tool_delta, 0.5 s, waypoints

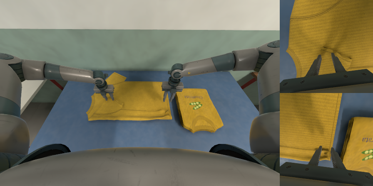R 212 626 354, 0 99 -16, 100 -1 -7, 39. L -254 681 396, 1 100 1, 100 -1 1, 43. Base. Head 0 56. Camera 715, 0 83 56, 100 0 0

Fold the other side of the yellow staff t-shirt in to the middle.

R594504481504508569500 L616494446500512500500 E501500
